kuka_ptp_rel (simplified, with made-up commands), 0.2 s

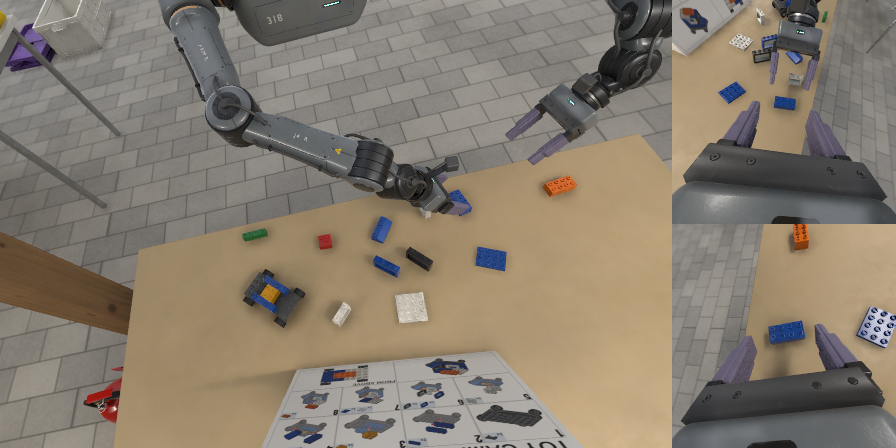R joints 71 -6 -88 55 -50 13 -134, 488 242 71, -14 69 -71, 98 20 0, 83. L joints 58 78 -61 88 -66 42 -154, 474 388 178, 15 -77 -61, -98 -19 0, 65. Torso joints 336. Camera 899 2 785, -49 -5 -87, 17 97 -15

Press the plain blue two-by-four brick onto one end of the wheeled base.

R: PTP_REL {A1 0.29, A2 -1.79, A3 -0.91, A4 -2.57, A5 -0.02, A6 1.13, A7 -0.82}
L: PTP_REL {A1 0.25, A2 -0.16, A3 -0.56, A4 -1.38, A5 -1.05, A6 0.76, A7 -2.18}
